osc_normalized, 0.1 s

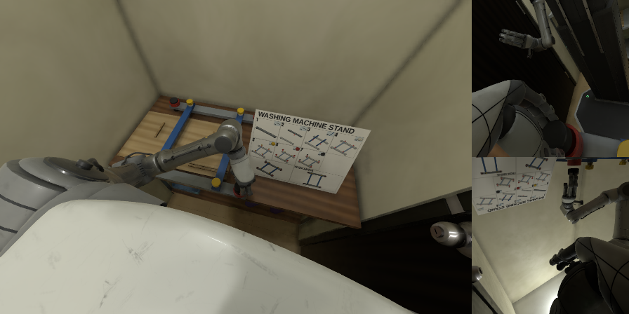R 80 -290 192, 44 -35 82, 51 85 9, 104, tips 9 -10 133, 25 112 135, 7 113 135, -11 113 131. L 352 104 97, 0 0 -100, 64 77 0, 38, tips 14 -23 134, 26 -77 136, 7 -77 135, -12 -46 60. Base. Camera 114 27 719, 49 20 -85, 38 -93 0

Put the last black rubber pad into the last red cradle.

[0.000, 0.000, 0.000, 0.000, 0.000, 0.000, -1.00, 0.000, 0.000, 0.000, 0.000, 0.000, 0.000, 0.000, 0.000, 0.000, 0.000, 0.000, 0.000, -0.001, -0.001, -0.022, 0.000, 0.000, 0.000, 0.57, 0.000, 0.000, 0.000, 0.000, 0.000, 0.000, 0.000, 0.000, 0.000, 0.000, 0.000, 0.000, 0.000, 0.000, 0.000]
